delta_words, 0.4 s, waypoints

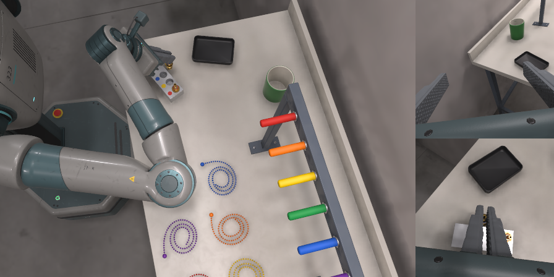R -112 942 536, 44 82 36, 63 0 -77, 6. L -89 767 911, 74 45 -50, -60 9 -79, 128. Camera 1051, 0 95 30, 100 0 0

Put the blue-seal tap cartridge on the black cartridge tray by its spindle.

R right 112 down 3 away 64 cw 2 close 6 L right 0 tipaway 0
